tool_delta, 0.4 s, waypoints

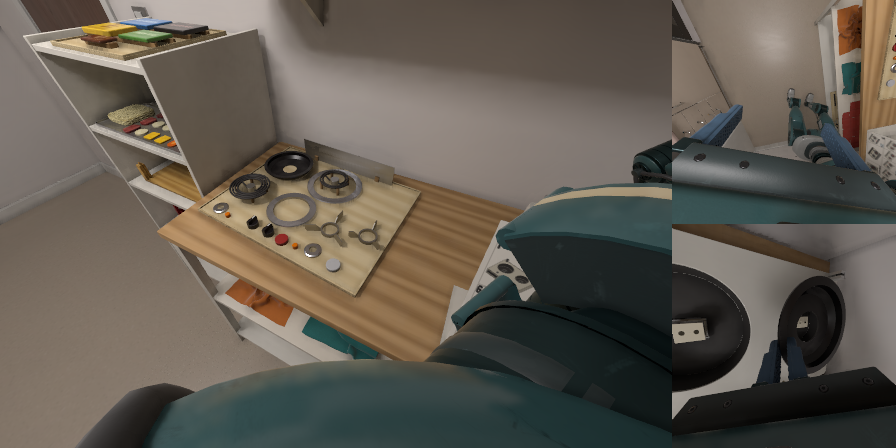R 675 409 357, 57 81 -12, 80 -58 -16, 10. L -413 72 -1, 0 100 0, 83 0 56, 110. Base. Head -34 46. Camera 565, 0 72 70, 100 0 0

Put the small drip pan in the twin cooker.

R488519558499493510490 L500500500 B499500500 E504498
